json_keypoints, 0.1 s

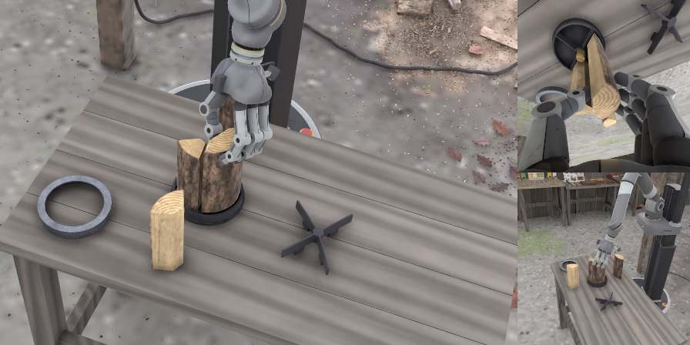R 555 366 193, 38 10 -92, 17 97 18, 42, tips 0 -32 175, 30 25 178, 0 33 178, -30 28 178. Camera 1458 968 1369, -57 -33 -75, -58 81 8
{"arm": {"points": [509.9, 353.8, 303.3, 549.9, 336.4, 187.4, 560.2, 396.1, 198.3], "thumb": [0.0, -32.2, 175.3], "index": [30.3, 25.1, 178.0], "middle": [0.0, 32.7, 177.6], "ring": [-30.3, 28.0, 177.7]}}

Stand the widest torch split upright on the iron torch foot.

{"arm": {"points": [508.6, 353.5, 291.1, 549.8, 343.1, 176.5, 557.8, 388.7, 184.8], "thumb": [0.0, -3.7, 164.7], "index": [30.3, 10.4, 173.4], "middle": [0.0, 19.4, 174.6], "ring": [-30.3, 13.4, 173.6]}}
